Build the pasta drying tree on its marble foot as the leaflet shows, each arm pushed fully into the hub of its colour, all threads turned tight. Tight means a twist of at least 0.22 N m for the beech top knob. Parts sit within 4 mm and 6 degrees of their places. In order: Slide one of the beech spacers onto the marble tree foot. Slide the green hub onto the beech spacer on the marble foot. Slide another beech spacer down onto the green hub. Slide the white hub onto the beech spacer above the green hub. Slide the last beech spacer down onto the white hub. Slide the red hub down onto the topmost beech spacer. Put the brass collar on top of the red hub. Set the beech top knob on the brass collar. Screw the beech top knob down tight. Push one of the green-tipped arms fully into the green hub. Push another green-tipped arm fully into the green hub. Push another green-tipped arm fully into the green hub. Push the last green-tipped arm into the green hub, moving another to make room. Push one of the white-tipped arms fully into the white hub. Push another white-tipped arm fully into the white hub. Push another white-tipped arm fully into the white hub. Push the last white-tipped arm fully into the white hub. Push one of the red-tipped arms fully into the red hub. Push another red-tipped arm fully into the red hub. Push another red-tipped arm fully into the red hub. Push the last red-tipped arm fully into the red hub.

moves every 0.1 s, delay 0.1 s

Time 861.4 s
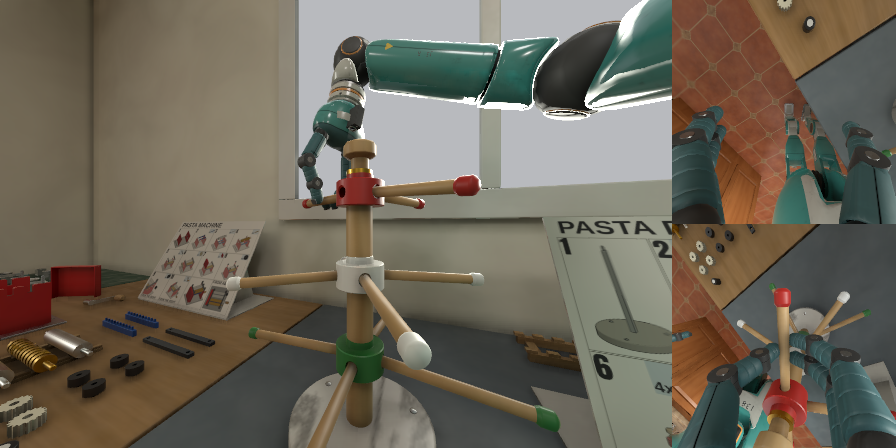C500 R496489338479597486579525556007t500488646i512512647m488512647e573456318 L421517273501600500586499551126t500575645i512426647m488426647e384465209 E469500

R502500496499499499500
R505501491498499499500
R505501492498499499500
R504500495
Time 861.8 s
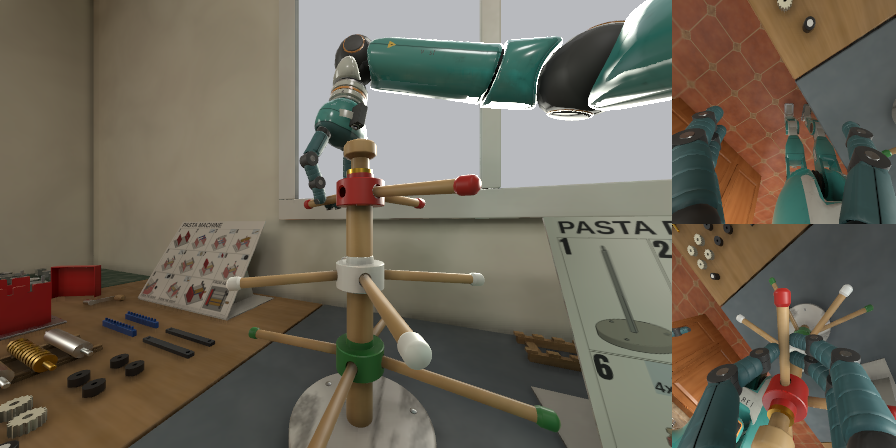C500 R497490335480597484578526557007t500488646i512512647m488512647e574457318 L421517273501600500586499551126t500575645i512426647m488426647e384465209 E469500

R502500497
hold
R501500498
hold
Rt500505498i500495498m500494497
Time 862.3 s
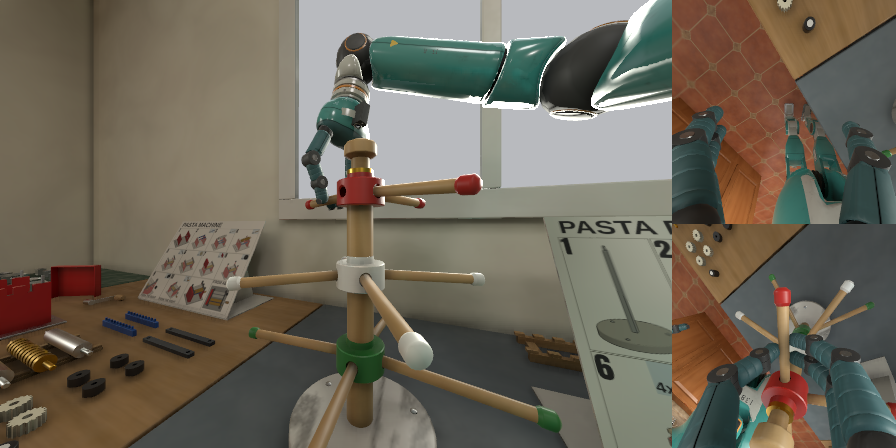C500 R498490334480597483578526557007t500488646i512512647m488512647e575457318 L421517273501600500586499551126t500575645i512426647m488426647e384465209 E469500

R500500499t500502499i500498499m500498499
Rt500499500i500501500m500501500
Rt500498500i500503500m500502500
Rt500497500i500504500m500503500
